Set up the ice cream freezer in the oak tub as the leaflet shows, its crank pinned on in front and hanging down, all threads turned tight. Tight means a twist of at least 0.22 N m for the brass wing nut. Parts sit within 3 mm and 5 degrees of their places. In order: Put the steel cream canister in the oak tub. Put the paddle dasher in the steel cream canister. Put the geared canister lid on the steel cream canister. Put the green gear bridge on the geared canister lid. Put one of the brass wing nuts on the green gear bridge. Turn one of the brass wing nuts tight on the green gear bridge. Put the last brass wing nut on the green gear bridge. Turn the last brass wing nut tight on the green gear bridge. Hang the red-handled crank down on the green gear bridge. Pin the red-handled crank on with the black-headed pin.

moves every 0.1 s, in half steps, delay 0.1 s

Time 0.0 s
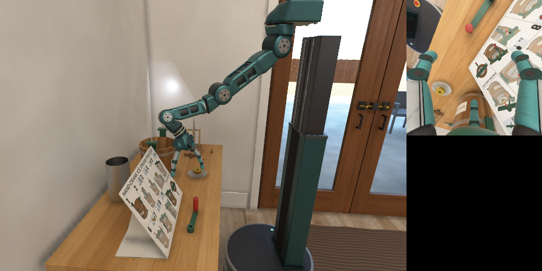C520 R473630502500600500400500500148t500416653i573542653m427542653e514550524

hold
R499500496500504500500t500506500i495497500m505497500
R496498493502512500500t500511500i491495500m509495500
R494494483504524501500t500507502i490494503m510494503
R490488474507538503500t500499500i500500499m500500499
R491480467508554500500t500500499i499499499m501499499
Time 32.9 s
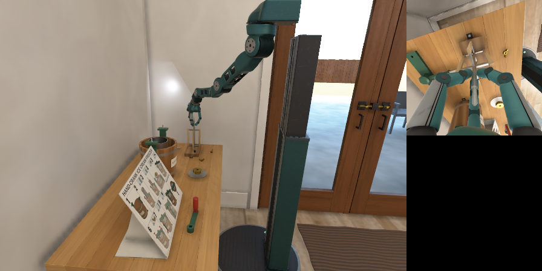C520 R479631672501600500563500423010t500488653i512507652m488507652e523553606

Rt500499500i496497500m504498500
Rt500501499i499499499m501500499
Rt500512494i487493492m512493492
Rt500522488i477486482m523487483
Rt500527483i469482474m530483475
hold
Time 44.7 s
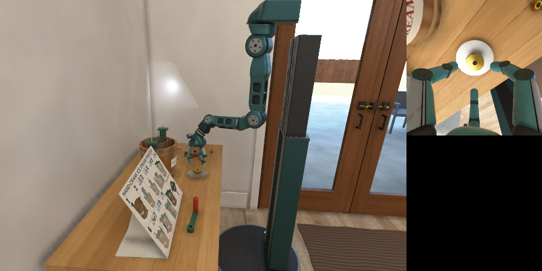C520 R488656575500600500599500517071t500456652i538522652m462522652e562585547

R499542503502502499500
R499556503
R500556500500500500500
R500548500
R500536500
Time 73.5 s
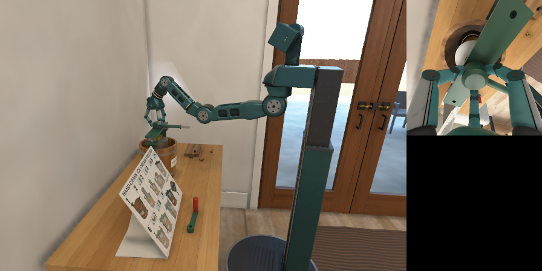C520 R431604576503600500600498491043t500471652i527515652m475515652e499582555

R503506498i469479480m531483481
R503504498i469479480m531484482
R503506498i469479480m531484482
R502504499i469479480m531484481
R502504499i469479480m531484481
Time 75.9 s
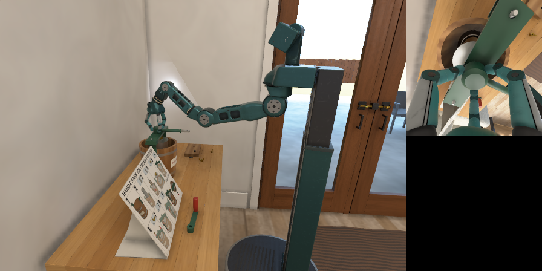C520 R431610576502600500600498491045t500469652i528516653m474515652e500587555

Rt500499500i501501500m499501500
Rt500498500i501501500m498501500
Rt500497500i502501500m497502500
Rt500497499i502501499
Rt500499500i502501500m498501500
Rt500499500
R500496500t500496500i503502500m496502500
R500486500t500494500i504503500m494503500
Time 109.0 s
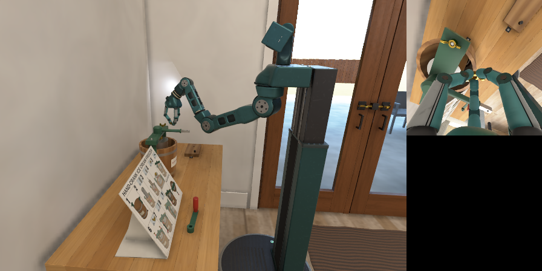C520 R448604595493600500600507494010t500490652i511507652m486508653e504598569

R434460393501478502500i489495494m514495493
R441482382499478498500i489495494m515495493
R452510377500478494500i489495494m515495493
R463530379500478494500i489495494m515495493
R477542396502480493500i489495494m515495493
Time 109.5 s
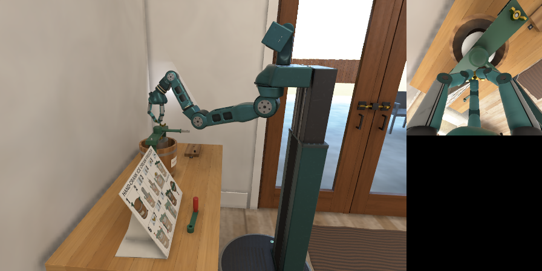C520 R432596567494600499599506513009t500490652i511506652m486508653e492590554

R487542416500484494500i489495494m515495493
R493534444501488496500i489495494m515495493
R496522466499494498500i489495494m515495492
R497510484i489495494m515495492
Ri489495494m515496492
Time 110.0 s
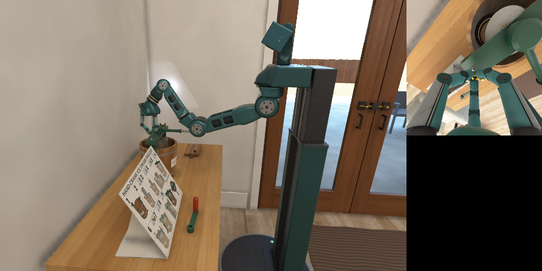C520 R429605548499600500597501525009t500490652i511506652m486508653e490595542

Ri490496495m515496493
Ri490496495m515496493
Ri489496494m515496493
Ri489495494m515496493
Ri489495494m515496493
Ri489496495m515496493
Ri489496495m515496493
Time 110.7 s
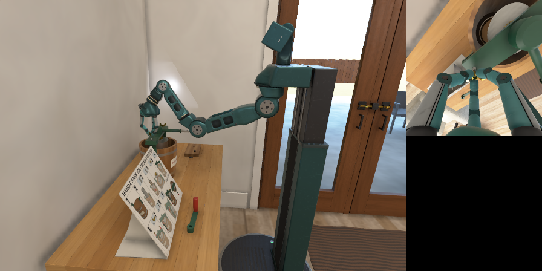C520 R429606547499600500597501525009t500490652i511507652m486508652e490596541

Ri489496495m515496493
R500500500501498498500i488495494m515496493
R500500500501498496500t501507496i488495494m515496493
R498500501501500496500t501507496i489495494m515496493
R498504501499500496500t501507496i489495494m515497493
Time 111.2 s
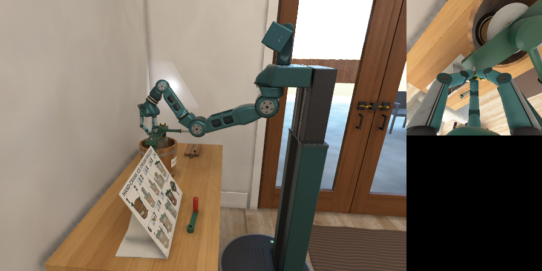C520 R429606547501600500597499526009t500489652i511507653m487508652e490595541

R498508499499500496500i489496494m515497493
R498512501501500496500t501507497i489496495m515497493
R498512501t501507497i490496495m515497493
R498512501499500498500t501507497i490496495m515497493
R500512500t501507496i489496494m515497493
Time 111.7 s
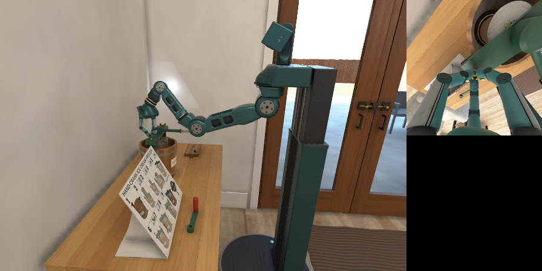C520 R428608547504600500597496526010t500489652i511507653m487508652e490594541

R500512500t501507496i489495494m515497493
R500512500t501507496i489496494m515497493
R500512500t501507497i490496495m515497493
Rt501507497i490496495m515497493
R500500500i490496495m515497493
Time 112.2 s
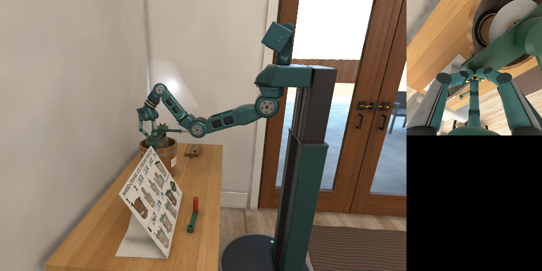C520 R428611547505600500597496526010t500489652i511507652m486508652e490596541

R500500500t501508496i490496495m515497493
Rt501508496i490496495m515497493
Rt501507496i490496495m515497493
Rt501507496i490496495m515497493
Rt501507497i490496495m515497493
Rt501507497i490496496m513496494
R502500499t500503498i495498498m507499497
Rt500500499i500500499m500500501
Rt500499500i501500500m499500500
Rt500499500i501501500m499501500
Rt500498500i502501500m498501499
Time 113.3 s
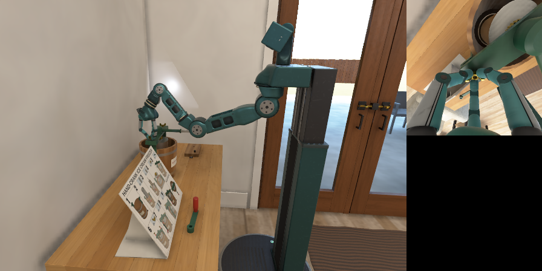C520 R428610547505600500596496526013t500487652i513507653m485509653e490596541

Rt500497500i503502500m497502500
Rt500492500i507504500m495503500
Ri507504500m497502500
Rm499500500
Rt500498501i501501500
R500494500t500493501i504502500m496503500
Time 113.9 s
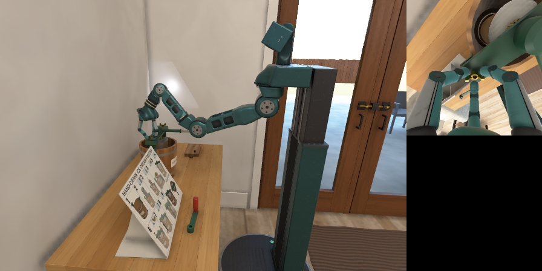C520 R428611547505600499596495526026t500480652i519511652m481511653e490596541

R500484500t500491500i506504500m493504499
R495472504500494500500m494504500
R490466509501486502500
R479470519501468504500t500499500
R464486527499448504500
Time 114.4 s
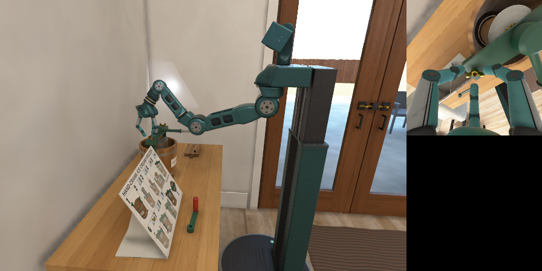C520 R427607548505600500596496529042t500470652i525515652m475514652e489592542

R459504531497440505500
R468520524498448507500
R481526514499466504500
R493526504
R503518503
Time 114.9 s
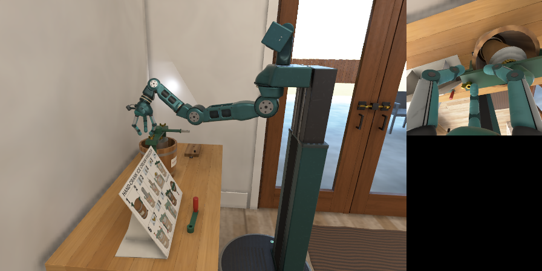C520 R420607554501600500576499565043t500470652i526515652m474515653e487581548

R514510506
R526502503
R536502493m498501500
R533502477
R524502461500500500500m496502501
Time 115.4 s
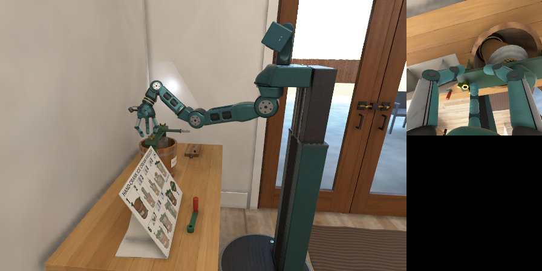C520 R423609554500600500574500567041t500470652i526515652m477513652e489587549

R504500451m496502501
R484500453
R465500469m496502501
R452500487
R453500512m501499499
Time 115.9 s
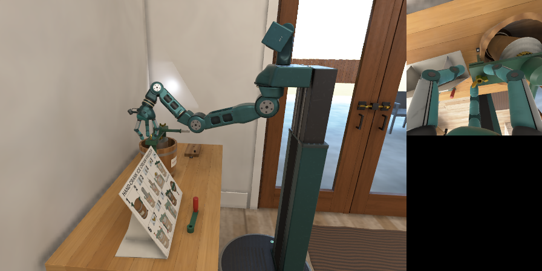C520 R423610545500600500574500568046t500470652i526515652m471517653e488590543

R463500530m504498499
R482500543m506497498
R502500549m507496498
R523500543m508496498
R541502532m507496499
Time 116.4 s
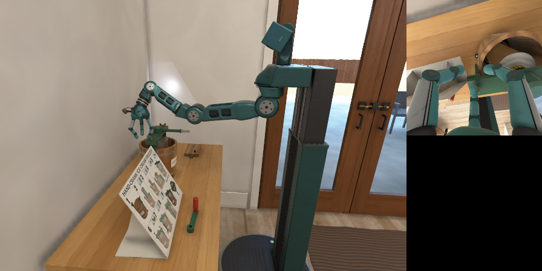C520 R416610551500600500574500567046t500470652i526515652m470517653e487580546

R549504510
R548506486m499501501
R533504465m496502502
R515504452m494504502
R492504452m493504502
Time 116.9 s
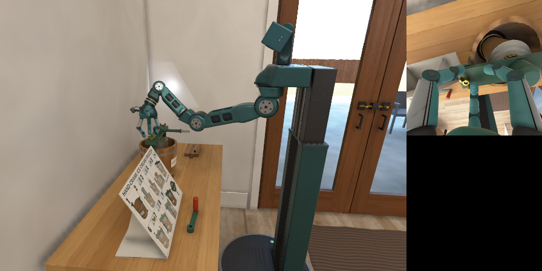C520 R426610552499600500574500567039t500470652i526515652m480512651e490591547

R471502461m493504502
R458500477m495503501
R451500498
R461500522m502499499
R475500541m505497499
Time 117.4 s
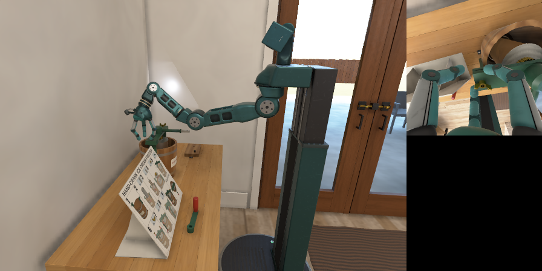C520 R419610545501600500574499568048t500470652i526515652m468518654e487585543

R496500549m506496499
R516500547m508496498
R536502535m507496498
R548504521m505497499
R548504494
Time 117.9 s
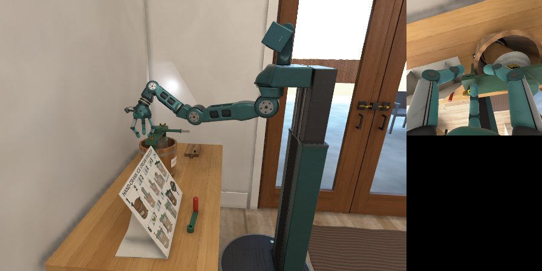C520 R418610553500600500574500567043t500470652i526515652m474515652e488583548

R541504471m497502501
R522504454m495503502
R499504450m494504502
R477502459m494504502
R462500472m495503502
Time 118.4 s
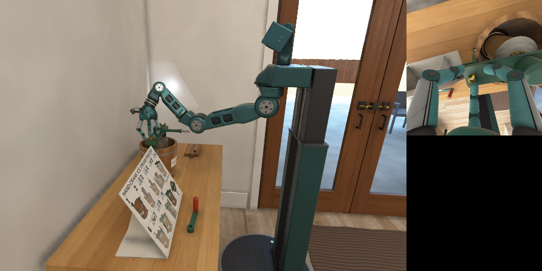C520 R426610549500600501574500567040t500470652i526515652m478513651e490592545

R453500491m498501501
R455500516
R469500535m504498499
R489500547m506497498
R511500549m507496498
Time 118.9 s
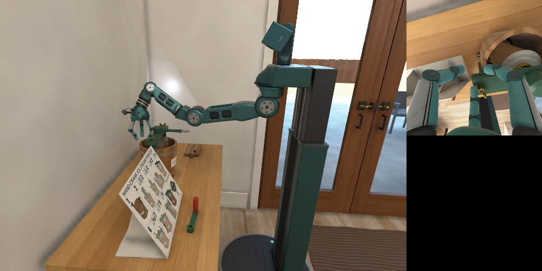C520 R416610547501600500574499568048t500470652i526515652m468519654e486581544

R529500541m507496498
R544502527m506497498
R551504501
R544506478m498501501
R529506458m496502502
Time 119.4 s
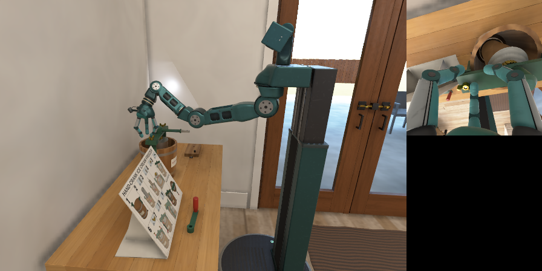C520 R423610555499600500574500567039t500470652i526515652m479512650e489587549

R508504450m494503502
R485504452m494504502
R467500466m494504502
R454500485m497502501
R455500510
